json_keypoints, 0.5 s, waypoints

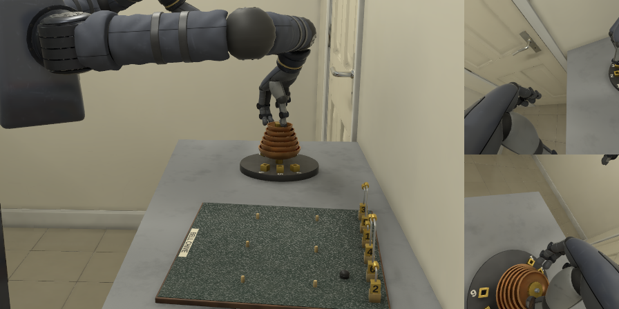R 559 -151 118, 1 -15 -99, 1 99 -15, 52, tips 13 11 125, 23 77 125, 6 77 125, -10 40 66, -21 39 59. L 485 105 247, 0 0 -100, -100 0 0, 96, tips 15 12 123, 21 -106 124, 4 -106 125, -13 -107 122, -28 -104 102. Base. Camera -248 -1460 491, 45 85 -29, 88 -47 0
{"right": {"points": [558.3, -133.2, 236.7, 558.6, -186.5, 123.4, 559.2, -115.8, 112.7], "thumb": [13.3, 10.8, 124.7], "index": [23.3, 77.1, 125.2], "middle": [6.3, 77.4, 125.2], "ring": [-9.8, 40.2, 66.2], "little": [-21.4, 39.4, 59.4]}, "left": {"points": [484.9, 104.7, 366.9, 426.7, 104.6, 247.0, 542.7, 104.7, 246.9], "thumb": [15.1, 12.0, 123.1], "index": [21.1, -105.7, 124.2], "middle": [4.0, -106.2, 125.3], "ring": [-12.5, -106.9, 121.6], "little": [-28.1, -104.4, 102.2]}, "base": [0.0, 0.0, 0.000]}

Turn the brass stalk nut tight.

{"right": {"points": [553.7, -115.9, 235.7, 553.5, -163.0, 121.2, 554.1, -103.1, 112.6], "thumb": [16.3, 22.3, 124.2], "index": [23.1, 77.6, 125.7], "ring": [-9.9, 40.6, 65.7], "little": [-21.1, 39.3, 58.8]}, "left": {"points": [484.5, 105.2, 367.0, 426.3, 105.1, 247.1, 542.3, 105.2, 246.9]}}
